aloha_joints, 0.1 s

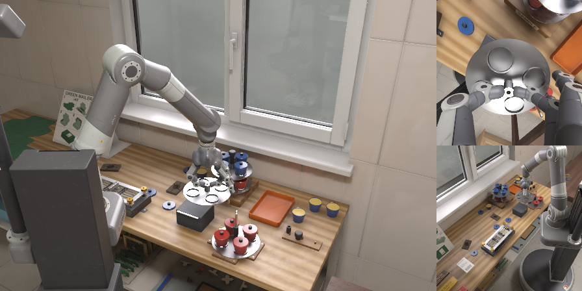R joints 70 21 14 118 -20 49 25, 312 -389 197, 0 0 -100, 3 -100 0, 14, tips 0 -21 157, 30 95 176, 0 16 160, -30 95 176. Torso joints 785. Base. Camera -1019 -420 1098, 88 -1 -48, -1 -100 0
[1.216, 0.364, 0.250, 2.055, -0.354, 0.861, 0.429, 0.09, 0.000, -0.021, 0.157, 0.030, 0.095, 0.176, 0.000, 0.016, 0.160, -0.030, 0.095, 0.176, 0.785, 0.000, 0.000, 0.000]

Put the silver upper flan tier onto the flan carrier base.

[1.296, 0.373, 0.221, 2.001, -0.357, 0.914, 0.291, 0.00, 0.000, -0.005, 0.149, 0.030, 0.094, 0.176, 0.000, -0.010, 0.143, -0.030, 0.095, 0.177, 0.785, 0.000, 0.000, 0.000]
